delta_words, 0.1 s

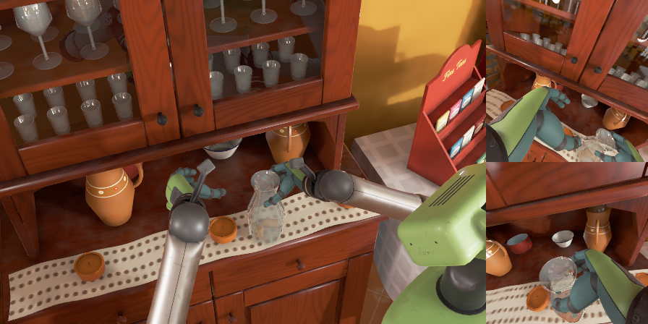R 24 1087 989, -72 69 1, 3 1 100, 69, tips 15 5 124, 21 88 126, 4 89 125, -13 88 122, -27 88 109. L -114 922 861, 47 60 65, 81 0 -58, 70, tips 15 -4 125, 24 -89 126, 6 -89 125, -10 -40 66, -22 -39 60. Camera 1249, -3 71 71, 100 4 0

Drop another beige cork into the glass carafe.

R right 12 up 8 open 22t500488500i500512500m500512500r500512500l499512495 L right 0t500500500i500500500m500500500l501500499
